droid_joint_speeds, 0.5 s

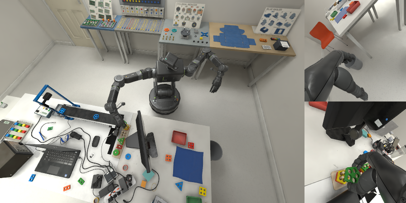R joints -42 116 69 63 118 -68 -34, 633 -476 127, 0 0 -100, 87 49 0, 44, tips 15 17 124, 24 76 125, 6 76 125, -10 43 56, -22 42 51. L joints 105 140 -74 127 123 -68 -39, 247 471 73, 1 0 -100, -91 42 0, 96, tips 15 12 123, 21 -106 124, 4 -106 125, -13 -107 122, -28 -104 102. Torso joints 86. Base. Camera 970 -184 1163, -47 -1 -88, 4 100 -3

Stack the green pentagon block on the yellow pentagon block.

[-0.17, 0.01, -0.03, 0.01, 0.06, 0.18, -0.08, 0.69, 0.000, 0.000, 0.000, 0.000, 0.000, 0.000, 0.000, 0.000, 0.000, 0.000, 0.000, 0.000, 0.000, 0.000, 0.000, 0.00, 0.00, 0.00, 0.00, 0.00, 0.00, 0.00, 0.00, 0.000, 0.000, 0.000, 0.000, 0.000, 0.000, 0.000, 0.000, 0.000, 0.000, 0.000, 0.000, 0.000, 0.000, 0.000, 0.000, 0.000, 0.000, 0.000]
